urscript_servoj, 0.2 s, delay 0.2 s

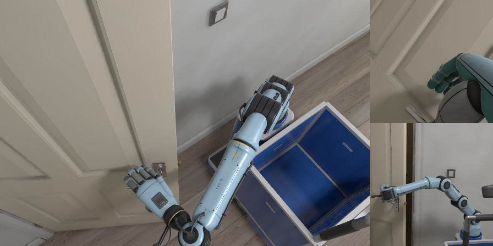R joints -114 45 -8 62 -75 103 102, 163 769 1066, 64 9 -76, 75 11 65, 67, tips 18 15 148, 25 98 150, 5 101 149, -15 99 145, -33 101 130. Camera -151 809 2071, 37 -27 -89, -58 -82 1
servoj([-1.9958, 0.7806, -0.1410, 1.0800, -1.3053, 1.8054, 1.7812])
rq_move(106)
set_thumb([0.018, 0.015, 0.148])
set_index([0.025, 0.098, 0.150])
set_middle([0.005, 0.101, 0.149])
set_ring([-0.015, 0.099, 0.145])
set_little([-0.033, 0.101, 0.130])

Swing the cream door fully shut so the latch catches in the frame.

servoj([-1.9516, 0.7643, -0.0700, 1.1920, -1.2870, 1.7835, 1.9459])
rq_move(136)
set_thumb([0.018, 0.022, 0.148])
set_index([0.025, 0.090, 0.149])
set_middle([0.005, 0.092, 0.149])
set_ring([-0.015, 0.092, 0.145])
set_little([-0.033, 0.095, 0.130])
